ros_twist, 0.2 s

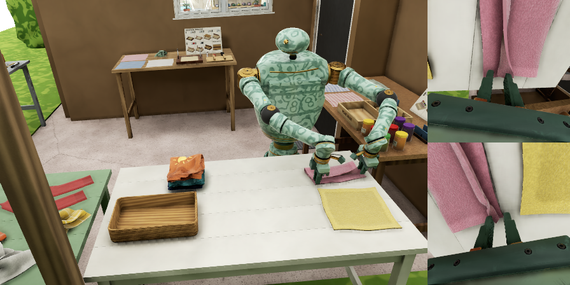R 544 10 831, -18 -1 -98, 98 -2 -18, 20. L 502 241 836, -33 2 -94, -94 0 33, 20. Base. Camera 1763 -508 1736, -88 4 -48, 7 100 -5

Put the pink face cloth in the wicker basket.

right_twist: {linear: {x: 0.015, y: 0.001, z: 0.006}, angular: {x: -0.01, y: -0.11, z: 0.00}}
right_gripper: {position: 0.020}
left_twist: {linear: {x: 0.025, y: 0.001, z: 0.005}, angular: {x: -0.01, y: -0.10, z: 0.00}}
left_gripper: {position: 0.020}
cmd_vel: {linear: {x: 0.000, y: 0.000}, angular: {z: 0.00}}
